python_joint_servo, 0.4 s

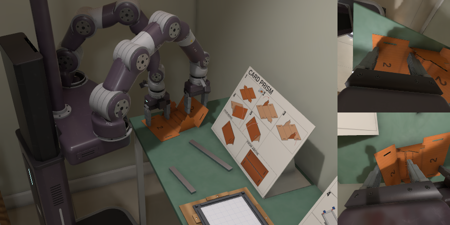R joints -16 40 17 84 1 40 -75, 482 -67 72, -4 0 -100, -100 1 4, 70. L joints -31 31 30 105 0 14 -59, 347 14 14, 0 0 -100, 100 0 0, 79. Torso joints 688. Base. Camera -374 -1266 1058, 43 70 -57, 85 -52 -1
right.servo_j([-0.276, 0.706, 0.303, 1.473, 0.016, 0.701, -1.302])
right.gripper.move(0.070)
left.servo_j([-0.547, 0.546, 0.531, 1.828, 0.005, 0.238, -1.029])
left.gripper.move(0.079)
torso.move(0.688)
base.move(0.000, 0.000, 0.000)

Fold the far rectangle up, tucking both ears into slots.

right.servo_j([-0.284, 0.632, 0.315, 1.551, 0.048, 0.751, -1.318])
right.gripper.move(0.059)
left.servo_j([-0.544, 0.563, 0.535, 1.817, 0.014, 0.230, -1.039])
left.gripper.move(0.080)
